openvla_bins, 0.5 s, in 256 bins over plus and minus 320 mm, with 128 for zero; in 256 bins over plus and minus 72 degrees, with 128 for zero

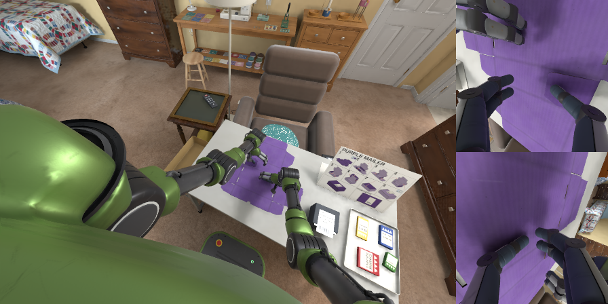R 212 157 1005, -58 3 82, -70 -53 -47, 10, tips 0 -13 145, 12 14 147, -12 14 147. L 195 64 1039, 45 65 62, -78 -4 62, 59, tips 0 38 145, 12 -37 146, -12 -37 146. Base. Camera 1675, 0 -54 -84

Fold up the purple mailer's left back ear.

128 128 128 128 128 128 91 128 128 128 128 128 128 128 128 128 114 118 124 135 116 136 82 128 126 128 128 130 128 128 130 128 128 128 128
